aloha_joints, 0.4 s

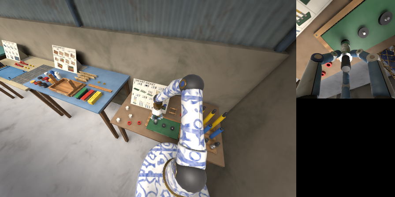R joints 8 52 25 107 -39 31 -144, 493 90 124, -2 0 -100, -99 -11 2, 28, tips 0 -21 146, 19 11 145, -19 12 146. Torso joints 576. Base. Camera 19 153 918, 66 2 -75, 2 -100 0
[0.137, 0.901, 0.429, 1.860, -0.672, 0.546, -2.505, 0.19, 0.000, -0.021, 0.146, 0.019, 0.011, 0.145, -0.019, 0.012, 0.146, 0.576, 0.000, 0.000, 0.000]

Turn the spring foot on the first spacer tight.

[-0.004, 0.861, 0.248, 1.863, -0.406, 0.482, -1.843, 0.09, 0.000, -0.001, 0.136, -0.006, -0.003, 0.130, 0.006, -0.005, 0.130, 0.576, 0.000, 0.000, 0.000]
